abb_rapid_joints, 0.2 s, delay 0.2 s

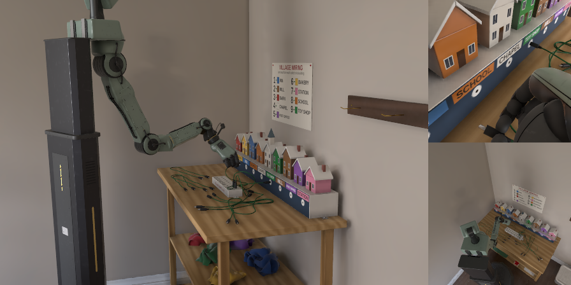R joints 6 20 85 -31 -84 105, 693 -166 73, 48 5 -88, -20 -97 -16, 0, tips 22 42 129, 25 65 131, 8 54 75, -13 52 67. Torso joints 691. Base. Camera -1096 -1793 613, 70 69 -17, 70 -71 -2
MoveAbsJ [5.9,19.8,84.8,-31.2,-83.8,104.6], vmax, fine, tool0;
g_MoveTo 0.0;
Set_thumb [22.3,42.3,128.5];
Set_index [24.8,65.2,130.9];
Set_middle [8.4,54.3,75.4];
Set_ring [-13.4,52.3,67.0];
Set_torso [690.7];
Set_base [0.0,0.0,0.0];

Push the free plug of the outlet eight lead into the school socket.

MoveAbsJ [9.3,30.1,66.5,-34.3,-88.4,121.8], vmax, fine, tool0;
Set_thumb [25.5,60.5,118.5];
Set_index [28.8,48.2,119.5];
Set_middle [8.4,53.6,75.3];
Set_ring [-13.4,51.6,67.0];
